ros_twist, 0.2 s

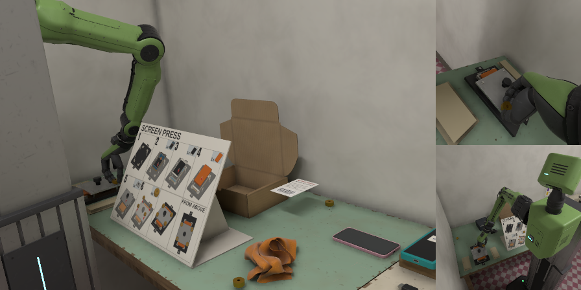R 215 -464 54, -1 1 -100, 99 14 -1, 17, tips 15 31 124, 24 62 125, 7 63 125, -10 40 61. Base. Camera -1056 348 528, 67 -70 -26, -74 -67 -10

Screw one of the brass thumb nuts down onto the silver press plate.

twist: {linear: {x: 0.000, y: 0.000, z: 0.000}, angular: {x: 0.00, y: 0.00, z: 0.00}}
gripper: {position: 0.002}
thumb: {thumb_x: 0.001, thumb_y: 0.005, thumb_z: -0.002}
index: {index_x: -0.001, index_y: -0.005, index_z: 0.001}
middle: {middle_x: -0.002, middle_y: -0.006, middle_z: -0.001}
ring: {ring_x: 0.000, ring_y: 0.000, ring_z: -0.008}
cmd_vel: {linear: {x: 0.000, y: 0.000}, angular: {z: 0.00}}
